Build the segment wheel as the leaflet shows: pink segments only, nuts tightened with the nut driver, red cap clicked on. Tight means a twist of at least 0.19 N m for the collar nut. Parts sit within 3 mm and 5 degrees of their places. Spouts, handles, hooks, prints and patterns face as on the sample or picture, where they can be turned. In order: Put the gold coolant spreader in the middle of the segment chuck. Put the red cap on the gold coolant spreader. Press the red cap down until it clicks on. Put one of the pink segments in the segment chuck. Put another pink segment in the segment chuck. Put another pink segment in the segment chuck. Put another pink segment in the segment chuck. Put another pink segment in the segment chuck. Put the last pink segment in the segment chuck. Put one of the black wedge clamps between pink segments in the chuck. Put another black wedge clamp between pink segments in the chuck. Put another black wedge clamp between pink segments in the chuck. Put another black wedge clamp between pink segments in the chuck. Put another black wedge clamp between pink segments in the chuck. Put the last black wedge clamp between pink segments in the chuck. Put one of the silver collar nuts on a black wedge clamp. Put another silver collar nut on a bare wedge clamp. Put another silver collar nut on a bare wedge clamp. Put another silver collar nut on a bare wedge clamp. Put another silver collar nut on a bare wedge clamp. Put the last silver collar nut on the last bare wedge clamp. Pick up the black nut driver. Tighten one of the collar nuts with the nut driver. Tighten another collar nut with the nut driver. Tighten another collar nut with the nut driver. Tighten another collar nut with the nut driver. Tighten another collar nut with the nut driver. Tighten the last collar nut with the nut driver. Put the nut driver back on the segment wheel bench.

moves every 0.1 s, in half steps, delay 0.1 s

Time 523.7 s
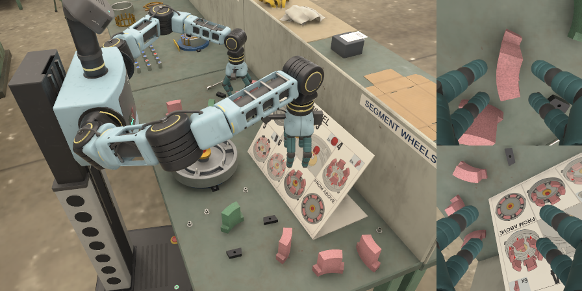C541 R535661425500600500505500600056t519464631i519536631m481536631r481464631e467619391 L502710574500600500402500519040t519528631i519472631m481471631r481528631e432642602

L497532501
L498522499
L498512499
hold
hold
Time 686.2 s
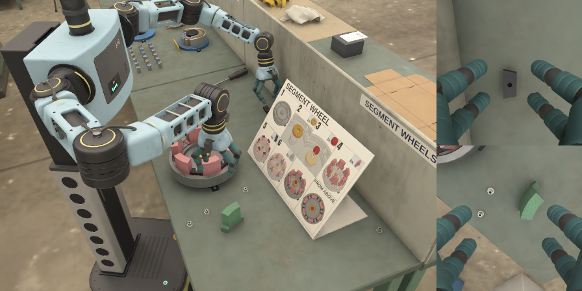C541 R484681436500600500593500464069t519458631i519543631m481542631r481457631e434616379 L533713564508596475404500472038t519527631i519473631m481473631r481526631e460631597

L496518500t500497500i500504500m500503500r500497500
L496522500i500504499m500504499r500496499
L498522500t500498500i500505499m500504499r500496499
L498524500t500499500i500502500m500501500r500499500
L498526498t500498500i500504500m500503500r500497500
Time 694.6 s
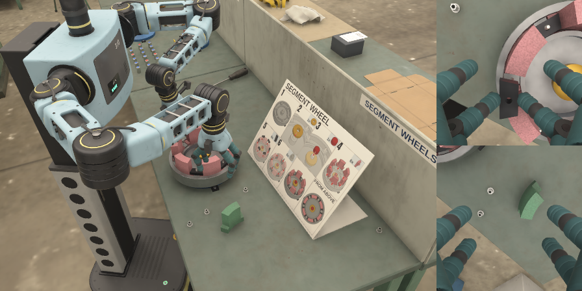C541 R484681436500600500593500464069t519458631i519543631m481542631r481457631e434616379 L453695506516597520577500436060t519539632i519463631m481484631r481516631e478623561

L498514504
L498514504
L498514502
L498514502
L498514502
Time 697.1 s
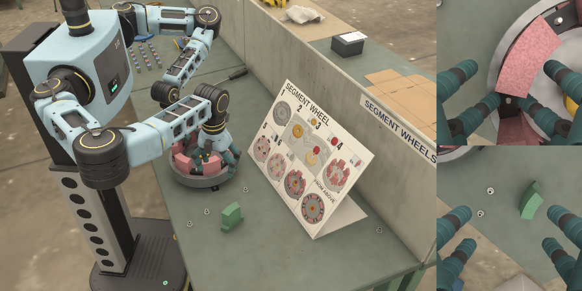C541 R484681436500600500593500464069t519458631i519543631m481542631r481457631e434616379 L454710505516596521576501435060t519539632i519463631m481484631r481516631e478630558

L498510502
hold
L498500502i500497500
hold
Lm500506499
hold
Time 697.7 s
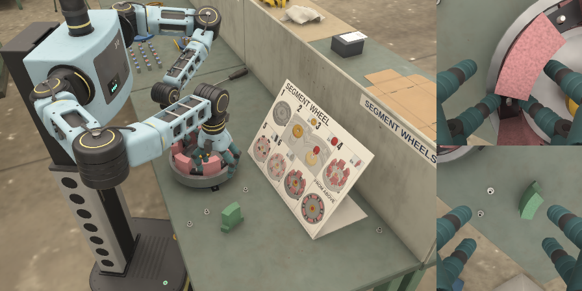C541 R484681436500600500593500464069t519458631i519543631m481542631r481457631e434616379 L454711505516597520576501435062t519539632i519462631m481484630r481516631e478630558

hold
Lm500506498
Lm500503499r500496499
Lm500501500r500499500
Lt500502500i500498500m500498500r500502500
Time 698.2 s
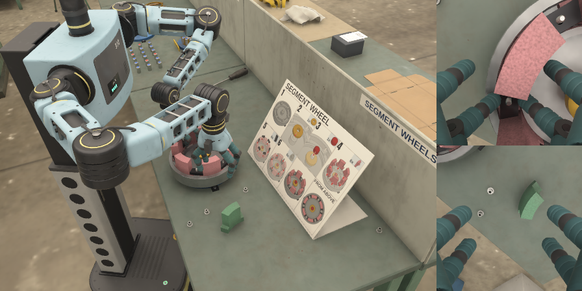C541 R484681436500600500593500464069t519458631i519543631m481542631r481457631e434616379 L454710505516597520576501435063t519539632i519460631m481484631r481516631e478630558

Lt500505500i500496500m500496500r500504500
L500498502t500510500i500491500m500485500r500514499
L500496502t500506500i500494500m500470499r500525499
L502482500t500500499i500499500m500468499r500521500
L506460497t500495500i500504500m500483500
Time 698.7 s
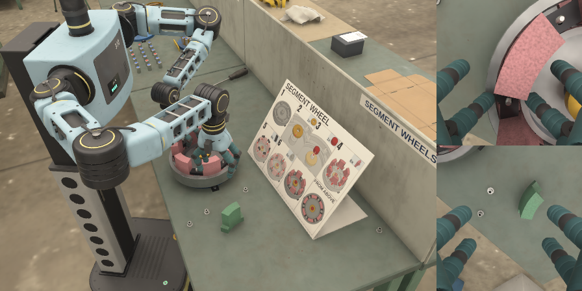C541 R484681436500600500593500464069t519458631i519543631m481542631r481457631e434616379 L454710505516597520576501435077t519547632i519454631m481472631r481528631e478630558

L511440493500494500500t500495500m500496500
L514428495502482498500m500503501
L515428507504466498500
L511432531506444497500m500502500
L503446556506426497500
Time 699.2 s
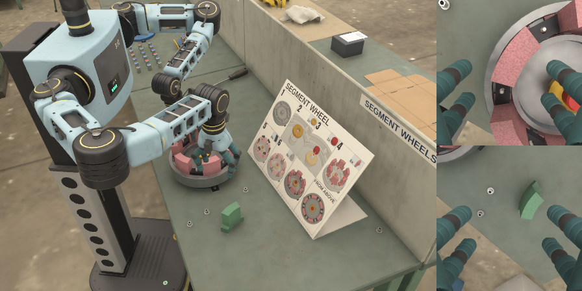C541 R484681436500600500593500464069t519458631i519543631m481542631r481457631e434616379 L457700505515596522581501441068t519542631i519458631m481457631r481542631e478625559

L491466577508410497500
L482488589510402497500
L478504592510396499500
L474518588512394501500
L472530584512392501500e460518589
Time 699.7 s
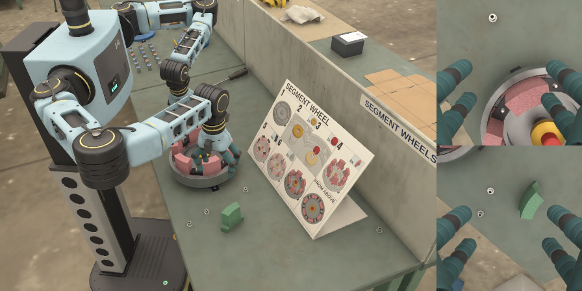C541 R484681436500600500593500464069t519458631i519543631m481542631r481457631e434616379 L455694518501595532600501495068t519542631i519458631m481458631r481542631e475624572

L473544578512394503500e454520584
L476558570512394505500
L478566566510398505500
L482566565510406505500
L484560563508420505500
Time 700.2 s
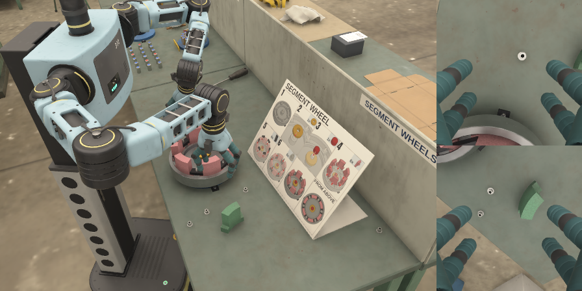C541 R484681436500600500593500464069t519458631i519543631m481542631r481457631e434616379 L450702533475592530578501562068t519542631i519458631m481458631r481542631e466629589

L487550559506436505500
L488536547502454502500
L491522529
hold
L497504506502496500500
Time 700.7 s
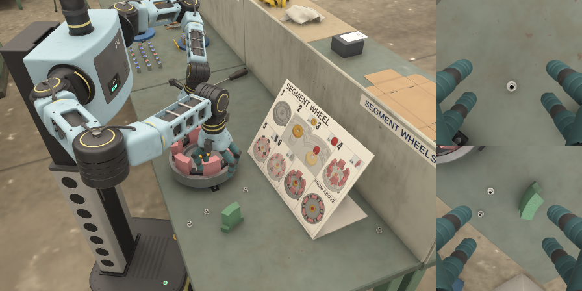C541 R484681436500600500593500464069t519458631i519543631m481542631r481457631e434616379 L448712543462591519546500589068t519542631i519458631m481458631r481542631e455631601

L498500500
hold
L498498500500500500500
L498502500500502500500t500490500i500510500m500511500r500490500
L498508502500508500500t500489500i500511500m500512500r500489500
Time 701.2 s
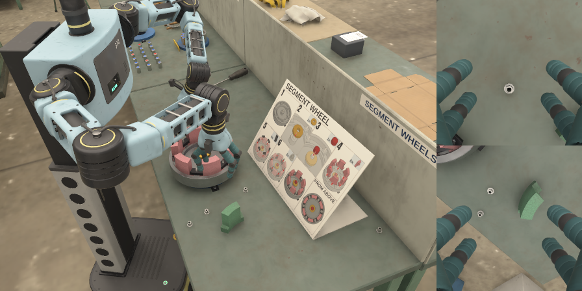C541 R484681436500600500593500464069t519458631i519543631m481542631r481457631e434616379 L448712544462590519544500590068t519542631i519458631m481458631r481542631e455631602

L498514502500512500500t500489500i500511500m500512500r500489500
L498520502500516500500t500488500i500512500m500512500r500488500
L498522502498516500500t500487500i500512500m500512500r500488500
L498524502498518500500t500488500i500513500m500512500r500487500
L498526502500518500500t500496499i500506499m500506499r500494499
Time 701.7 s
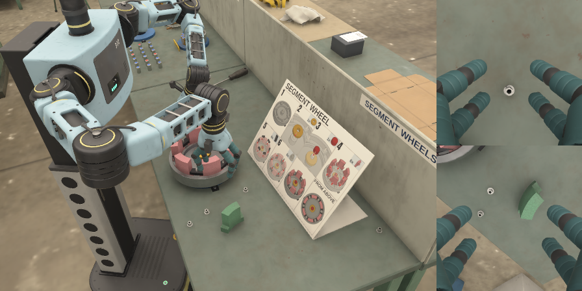C541 R484681436500600500593500464069t519458631i519543631m481542631r481457631e434616379 L447715544463590522551500586035t519525632i519473632m481474631r481526632e456633600

L498528502500518500500t500497500i500504500m500503500r500496500
L498528502500516500500t500496499i500504499m500503499r500496499
L500526502500514498500t500495499i500506499m500505499r500494499
L500524502t500499500i500502500m500502500r500499500e511506487
L498524502t500502500
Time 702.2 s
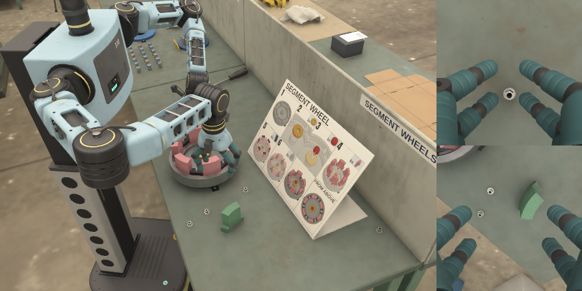C541 R484681436500600500593500464069t519458631i519543631m481542631r481457631e434616379 L448720544465590526560500580017t519516631i519482631m481482630r481517631e458635597

L498522500
L498518500
L498514500i500499500
L498510500
L498506500
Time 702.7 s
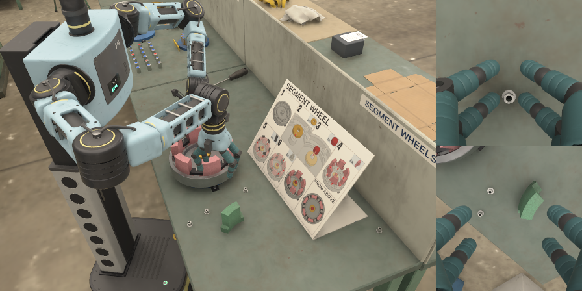C541 R484681436500600500593500464069t519458631i519543631m481542631r481457631e434616379 L448724545466590527562500579018t519518631i519483631m481483631r481517631e459636596

hold
hold
hold
L498502500t500496500i500505500m500504500r500495500
hold
Lt500496500i500505500m500504500r500495500
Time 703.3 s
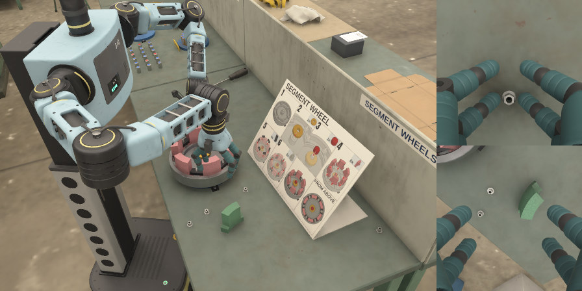C541 R484681436500600500593500464069t519458631i519543631m481542631r481457631e434616379 L448725545467590526562500579016t519516631i519484631m481484631r481516631e459637595

Lt500496500i500505500m500504500r500495500
Lt500496500i500505500m500504500r500495500
Lt500496500i500505500m500504500r500495500
Lt500496500i500505500m500499500r500500499
Lt500496500i500505500m500499500r500500499
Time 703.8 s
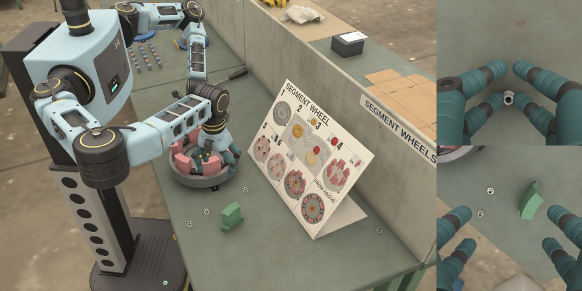C541 R484681436500600500593500464069t519458631i519543631m481542631r481457631e434616379 L448726545467590526562500579003t519510631i519491631m481488631r481511632e459637595

Lt500496500i500504500
Li500501500m500501500r500499500
Lt500494497i500510495m500512496r500489496
Lt500498498i500505497m500506498r500494498
Lt500498499i500506498m500507498r500494498
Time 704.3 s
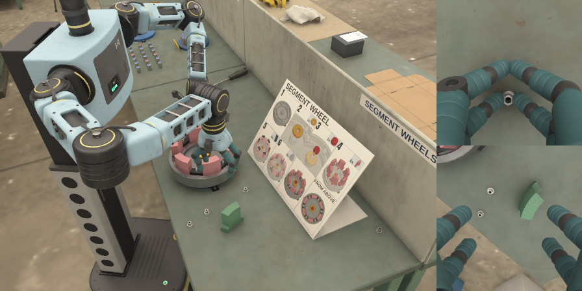C541 R484681436500600500593500464069t519458631i519543631m481542631r481457631e434616379 L448726545467590526562500579000t519506631i519494631m481488631r481510631e459637595

Li500505498m500506498
Lt500497499
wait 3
Lt500507500i500493500
Lt500514500i500494499
Lt500515501i500494499
Lt500517501i500492500
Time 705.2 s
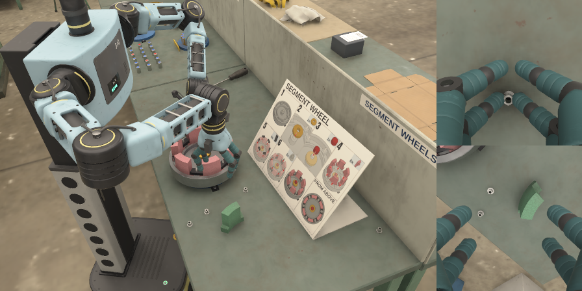C541 R484681436500600500593500464069t519458631i519543631m481542631r481457631e434616379 L448726545467590526562500579009t519516631i519490631m481488631r481510631e459637595

Lt500516500i500490501
Li500490501
Li500489501
Lt500502500i500489500
hold
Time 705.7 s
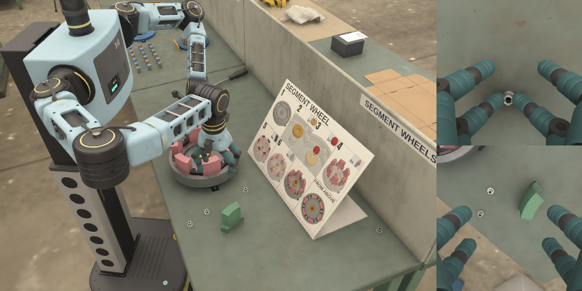C541 R484681436500600500593500464069t519458631i519543631m481542631r481457631e434616379 L448726545467590526562500579040t519534631i519478631m481488631r481510631e459637595

hold
hold
L504474498500498500500
L513446493500494500500
L536420475500484500500
